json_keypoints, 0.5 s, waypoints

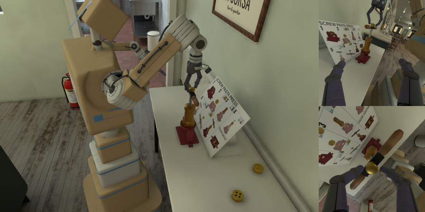R 414 -183 338, 0 0 -100, -96 -27 0, 39, tips 0 -28 146, 0 27 146. L 386 180 256, -2 -98 -18, -94 -4 33, 126, tips 0 75 146, 0 -74 147. Base. Camera -142 -889 886, 37 71 -60, 89 -46 0
{"right": {"points": [413.8, -183.2, 457.7, 441.9, -175.1, 337.7, 385.4, -191.1, 337.8], "thumb": [0.0, -27.9, 145.6], "index": [0.0, 27.4, 146.3]}, "left": {"points": [387.9, 298.3, 277.2, 317.1, 177.0, 279.9, 454.9, 183.4, 231.8], "thumb": [0.0, 74.6, 146.0], "index": [0.0, -74.1, 146.5]}, "base": [0.0, 0.0, 0.000]}

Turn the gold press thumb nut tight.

{"right": {"points": [413.9, -183.2, 456.9, 420.8, -155.0, 336.8, 406.4, -212.0, 337.0], "thumb": [0.0, -28.0, 145.6], "index": [0.0, 27.5, 146.2]}, "left": {"points": [387.8, 298.4, 277.5, 317.0, 177.1, 280.1, 454.9, 183.6, 232.1]}}
